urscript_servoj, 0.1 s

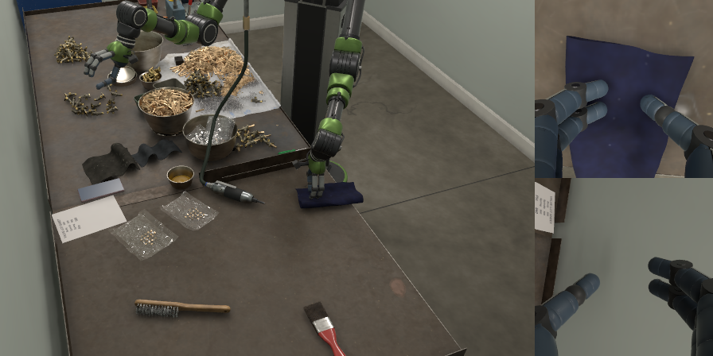R joints 14 43 81 0 -97 0, 827 -408 402, 89 -22 -39, 38 -9 92, 45, tips 0 -32 145, 12 31 146, -12 31 146. L joints 10 36 44 17 -106 24, 637 282 32, 18 2 -98, -80 -57 -16, 31, tips 0 25 146, 12 -23 146, -12 -23 146. Torso joints 664. Camera 2031 684 1286, -71 -29 -64, -40 92 2
servoj([0.2470, 0.7480, 1.4151, -0.0015, -1.6904, -0.0032]) # right
rq_move(163) # right
set_thumb([0.000, -0.032, 0.145]) # right
set_index([0.012, 0.031, 0.146]) # right
set_middle([-0.012, 0.031, 0.146]) # right
servoj([0.1686, 0.6223, 0.7679, 0.3009, -1.8457, 0.4274]) # left
rq_move(193) # left
set_thumb([0.000, 0.025, 0.146]) # left
set_index([0.012, -0.023, 0.146]) # left
set_middle([-0.012, -0.023, 0.146]) # left
set_torso([0.664])

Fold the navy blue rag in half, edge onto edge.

servoj([0.2470, 0.7820, 1.4311, -0.0013, -1.7404, -0.0033]) # right
set_index([0.012, 0.031, 0.147]) # right
set_middle([-0.012, 0.031, 0.147]) # right
servoj([0.1693, 0.5945, 0.8881, 0.3092, -1.9366, 0.4566]) # left
rq_move(194) # left
set_thumb([0.000, 0.024, 0.145]) # left
set_index([0.012, -0.024, 0.146]) # left
set_torso([0.640])
